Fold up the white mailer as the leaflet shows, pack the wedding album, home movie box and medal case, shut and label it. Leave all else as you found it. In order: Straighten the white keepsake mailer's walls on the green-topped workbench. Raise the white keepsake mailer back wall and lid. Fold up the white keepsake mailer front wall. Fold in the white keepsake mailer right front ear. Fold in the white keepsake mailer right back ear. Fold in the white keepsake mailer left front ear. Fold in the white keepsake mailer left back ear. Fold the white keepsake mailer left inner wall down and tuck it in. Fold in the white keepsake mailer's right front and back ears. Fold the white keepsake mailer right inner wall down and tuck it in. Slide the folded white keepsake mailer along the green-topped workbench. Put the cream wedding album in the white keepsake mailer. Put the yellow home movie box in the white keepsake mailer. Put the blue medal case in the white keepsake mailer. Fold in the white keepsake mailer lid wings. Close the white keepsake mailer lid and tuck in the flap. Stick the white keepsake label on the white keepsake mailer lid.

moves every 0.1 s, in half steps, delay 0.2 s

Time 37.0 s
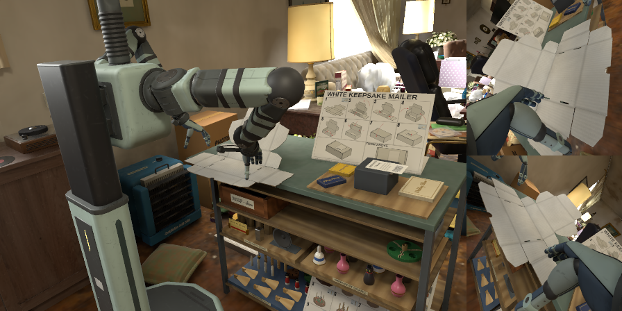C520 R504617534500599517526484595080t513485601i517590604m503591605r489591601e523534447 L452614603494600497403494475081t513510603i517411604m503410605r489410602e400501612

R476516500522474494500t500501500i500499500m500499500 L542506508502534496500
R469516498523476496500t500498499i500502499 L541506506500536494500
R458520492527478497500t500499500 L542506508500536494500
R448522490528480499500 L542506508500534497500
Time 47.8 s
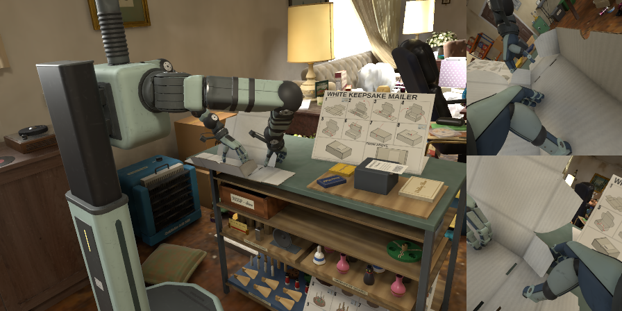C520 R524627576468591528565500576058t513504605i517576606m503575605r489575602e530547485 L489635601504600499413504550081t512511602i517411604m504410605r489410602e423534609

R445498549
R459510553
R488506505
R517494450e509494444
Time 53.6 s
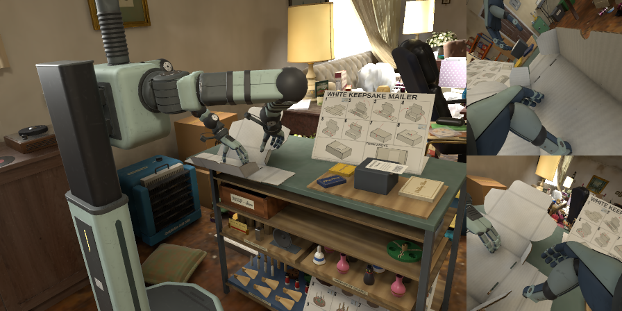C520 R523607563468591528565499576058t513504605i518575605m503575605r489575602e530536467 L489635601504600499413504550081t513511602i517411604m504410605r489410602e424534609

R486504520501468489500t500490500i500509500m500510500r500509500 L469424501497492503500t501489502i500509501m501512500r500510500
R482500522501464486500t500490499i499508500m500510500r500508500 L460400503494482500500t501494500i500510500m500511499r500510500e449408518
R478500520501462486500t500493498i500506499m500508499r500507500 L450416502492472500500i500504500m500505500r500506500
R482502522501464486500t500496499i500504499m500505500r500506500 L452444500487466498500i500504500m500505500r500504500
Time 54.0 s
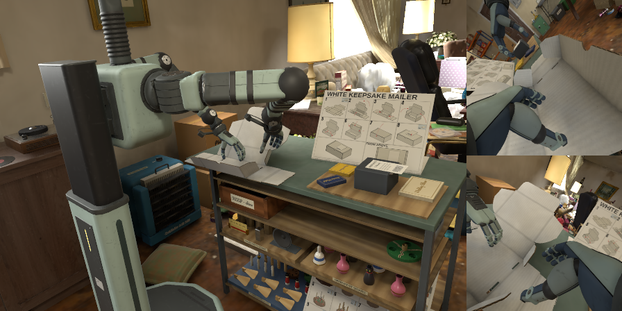C520 R522608566469592523555498584072t512497605i518582605m503582606r489582602e530536469 L485627602502600499412502547069t512499604i517418605m503417605r489417602e421524610

R483506523502464487500i500502499m500502500e504504534 L456470502487464498500t500490500i500506500
R483506523501464489500e504506534 L462484502487464498500t500500501i501500500m500501500
R485506522499464487500 L462488499487464498500t500499500i500501500m500501500
R485506522501464486500 L459490499487464498500t500504500i500499500
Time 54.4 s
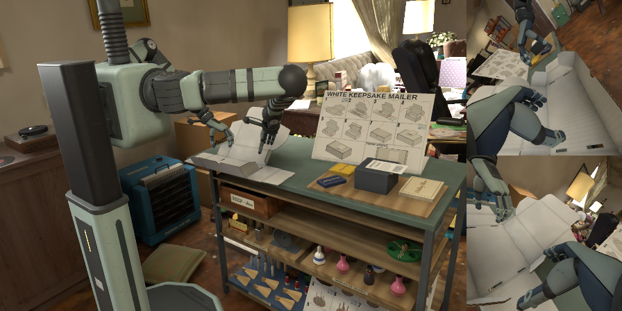C520 R518609570472595516533493594080t512490603i518586605m503590605r489590602e531535476 L477615602504600492404506528059t513496604i517424605m503424605r489424602e408512614

R482504522501464486500 L459492499487464498500
R482504522499464487500 L460494501487464498500
R482506522499464487500 L460496498487464498500
R482508522501466489500 L462496499487464498500
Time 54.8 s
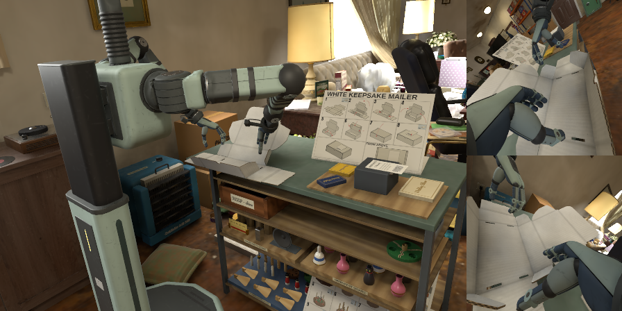C520 R515610575479597509502491600080t512489603i518585605m503590605r489591602e531535484 L468612602509598484400509497057t513495605i517425605m503425605r489424602e399510617

R480510523502466487500 L462496499487464498500
R480510523501464486500 L460496498487464498500
R479512524499464487500 L460498498487464498500
R477514526499464487500 L463498498487464498500
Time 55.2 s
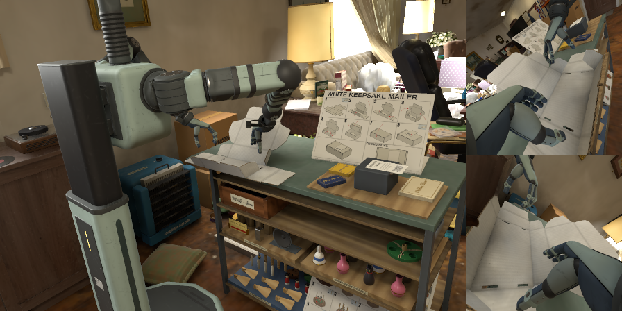C520 R511612580486599504475492596080t512489603i518585605m503590605r489591602e529533493 L460611602516596478405509470057t513495605i517425605m503425605r489424602e390510619

R471526531502466487500 L463498498487464498500
R461544538501468489500 L460498498487464498500
R454564541499476490500e468546575 L460498498487464498500
R451576544500486494500 L460498498489464499500
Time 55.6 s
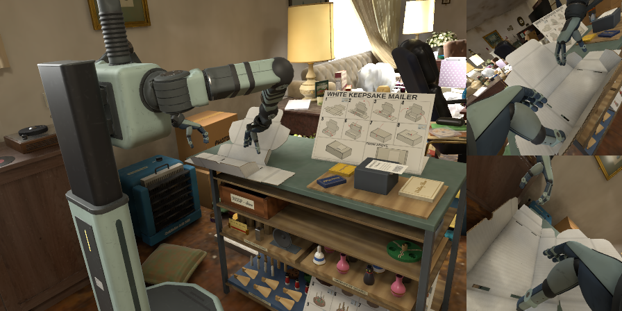C520 R508615586494600502452495588080t512489603i518585605m503590605r489591602e526533505 L453611602523594474415506447057t513495605i517425605m503425605r489424602e382511621

R460574533 L470498497492472500500
R478556514 L486498496494486500500
R496538501501500499500 L497514497
R500532497 L501546499
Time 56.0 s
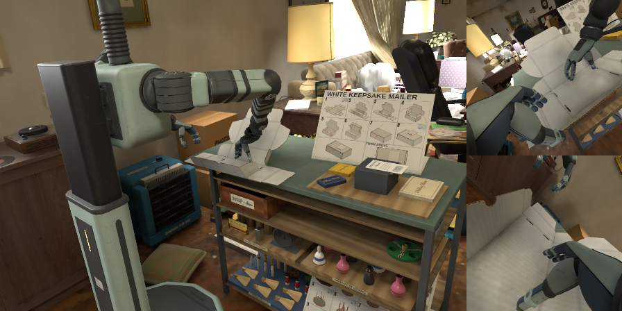C520 R497631595499600501439499579080t512489603i518585605m503590605r489591602e519543519 L445610602532591473434501425057t513495605i517425605m503425605r489424602e376512621

R500534494 L504572502
R500534494i500504498m499501501 L507582507
Ri500505498m499502501 L519568518500498500500
Rt500503501i500506498m499503502 L536538537
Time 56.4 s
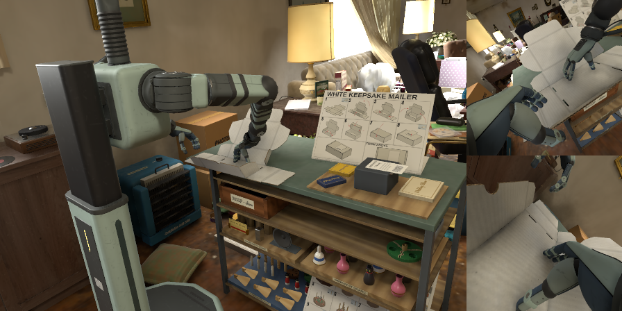C520 R496635597499600504439496579080t512488603i518585605m504588604r489591602e517547521 L444616601532591473435500424058t513495605i517425605m503425605r489424602e378521623

R503532489t500505502i500507498m498504502 L554504545500500500500
Ri500506498m498505502 L563480540
Rt500506502i500501500m498506502 L567474521e542476490
Rt499506502i500499500m497506502 L572478497e549486489
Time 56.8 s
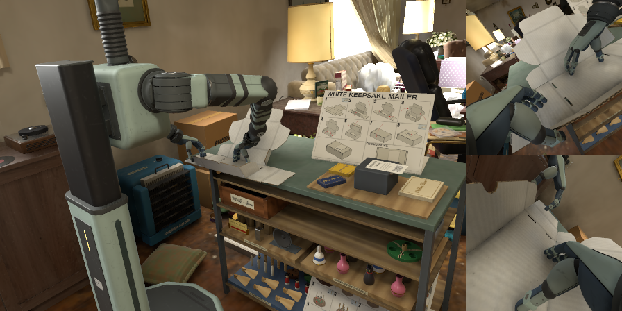C520 R496635597498600505439495579080t513486602i518589604m505587604r489591602e517547521 L452627608532591473435500424058t512496605i517425605m503425605r489424602e386527624

Rt499507502i500498501m497507502 L568488471
Rm497507501 L554502449t503499500
Rt499507502m496507501 L527506468
Rm496508500 L491502526t504499500
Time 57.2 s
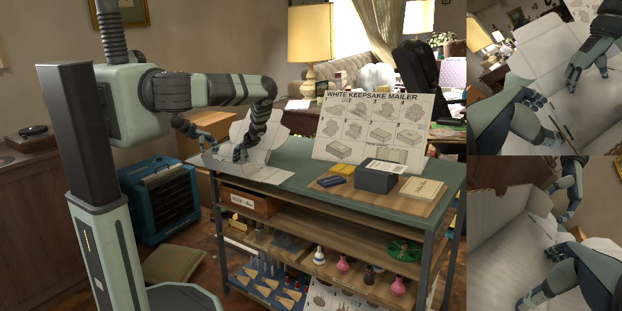C520 R496635597498600505439495579080t513487603i517590604m505587605r489591602e517547520 L466623607532591472435500424059t510497604i517425605m503425605r489424602e397524621

Rt499507502 L463498579t503500500
Rt499507502 L448504595t501500500
Rm496508500 L449512596t499501500
Rt499507502m495508500 L457518595
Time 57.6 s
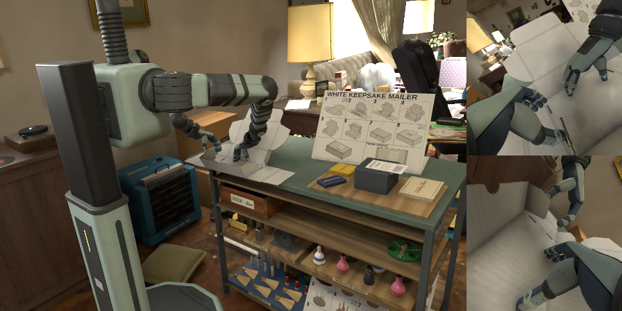C520 R497635597498600504439495579080t513488603i517589604m504588606r489591602e517547521 L466623610532591473435500424057t514495604i517425605m503425605r489424602e396524622

L482520594
Rt499508502 L522522590
Rm495508499 L559520563
Rm496509499 L579516513
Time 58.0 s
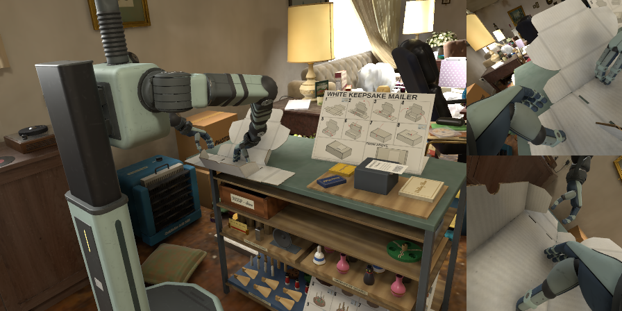C520 R496635597498600505439495579080t513489603i517589604m504589606r489591602e517547520 L458626630532591473435500424058t513496604i517425605m503425605r489424602e387526624

L561508469
Rt499510503 L510500448
Rm498501501 L478486439e481480503
Rt498511503m499499501 L478472439e476470503
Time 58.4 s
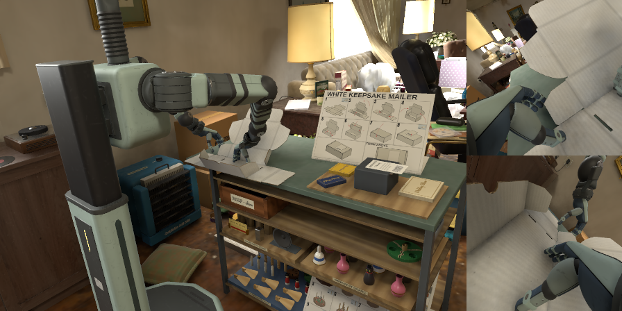C520 R496635597499600504439496579080t513487602i517589604m502594605r489591602e517547521 L470629636532591472435500424058t513496604i517425605m503425605r489424602e398530622

Rm499498501 L499468436i500502500
Rt498511503m500497502 L528474438i501502500
Rm500496502 L548488446i501502500
Rt498512503m500494502 L562506461
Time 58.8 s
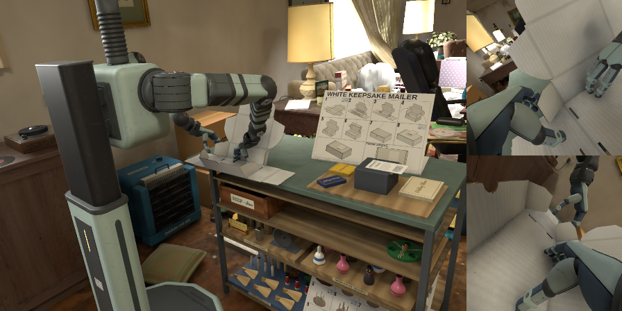C520 R496635597499600503439497579080t513488603i518589604m501596604r489591602e517547521 L467625622532591473435500424059t513496604i517424605m503425605r489424602e395525622

Rm501493502 L539512478
Rt498513503m501492502 L480500499
Rm501491502 L432488518i501500500
Rt497514504m501490503 L416486529
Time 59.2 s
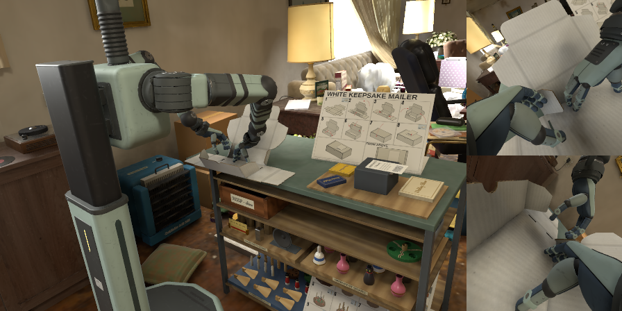C520 R496635597499600503439497579080t513487602i518589604m502596604r489591602e517547521 L477624613532591473435500424058t513496604i518426605m503425605r489424602e404525619

Rm501488503 L423480531i500499500
Rt499509503i500498501m501493502 L435464529
Rt499511503i500496501 L452446521
Rt499513504i500495502m501493502 L473428508
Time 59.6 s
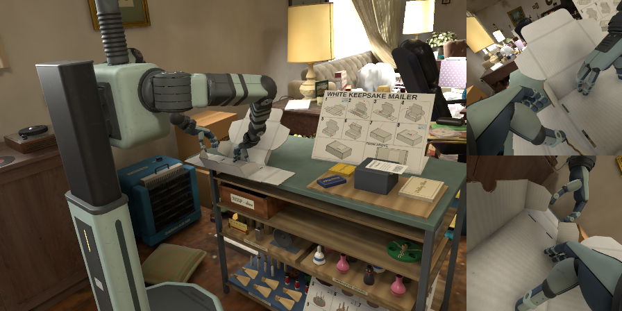C520 R496635597499600503439497580080t513487602i518589604m502595604r489591602e517547521 L461621618532591473435500424058t513496604i518426605m503425605r489424602e390521622

Rt499511503i500497501 L489432499e458452486
Rt499509503i500498501 L499464499e479476492
Rt499507502i500499500 L503492500
Rt499506502
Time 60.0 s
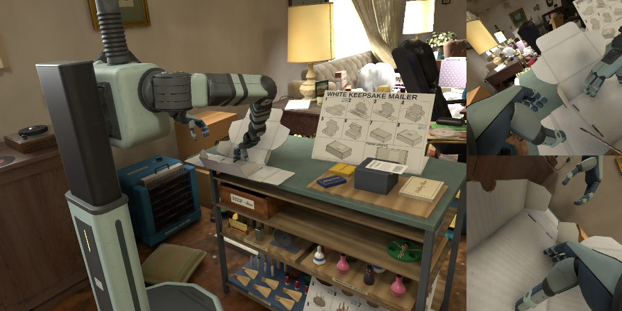C520 R496635597499600504439497580080t513487602i518588605m502595603r489591602e517547521 L454607621532591473435500424058t513496604i518426605m503425605r489424602e378510621

Rt499506502i500501500m501494502 L503500500
Rt499509503i500499500m501494502
Rt499514504i500497501m501493502
L503502500
Rt499512503
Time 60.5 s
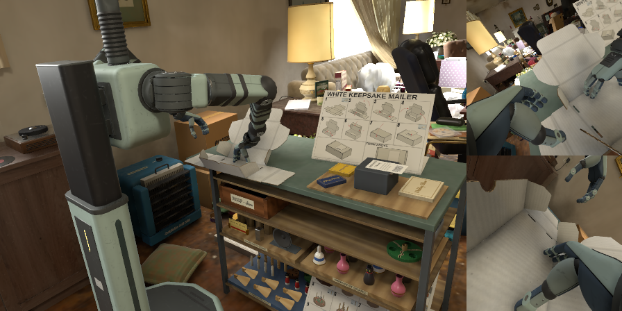C520 R496635598499600504439496579080t514485602i518587605m502594603r489591602e517547521 L454606621532591473435500424058t513496604i518426605m503425605r489424602e377509620

Ri500498500
hold
Rt499514504i500497501m501492502
Rt499516504i500496501 L501502499501498499500t500498500i500502500m500501500r500502500
L492512497506490495500t500495500i500505500m500505500r500505500
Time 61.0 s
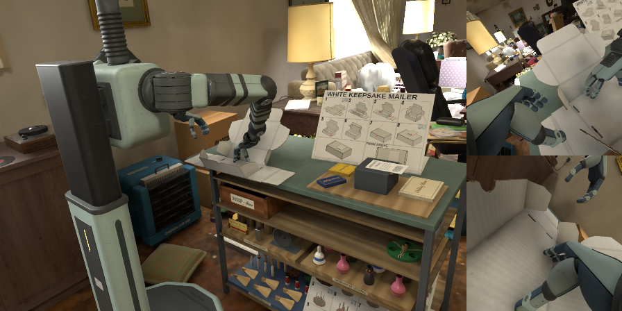C520 R496635598499600503439497579080t514486602i518586605m502594603r489591602e517547521 L454606621532591473435500424058t513496604i518426605m503425605r489424602e378509620

L482524492512480489500t500492500i500508500m500508500r500508500
Rt499514504i500496501 L476532492516472485500t500490500i500510500m500510500r500510500
Rt499513504i500497501 L475532490516472485500t500489500i500511500m500511500r500511500
Rt499511504i500498501m501493503 L476532492518474487500t499489500i500511500m500511500r500511500
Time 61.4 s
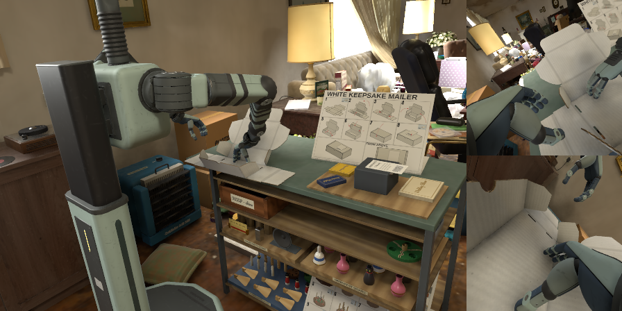C520 R496635597499600503439497580080t514486602i518587605m502595603r489591602e517547521 L453609620538590479441506420049t513492604i518430605m503430605r489429602e376513621

Rt499510503i500498501 L478530490516474488500t499490500i500511500m500511500r500511500e499592511
Rt499508502i500499500 L482528492513476488500t500490500i500505500m500505500r500505500e510604505
Rt499507502m501494502 L486524494512480489500t500497500i500505500m500505500r500505500e521608500
L486524494510482491500t500497500m500504500r500504500e513624488
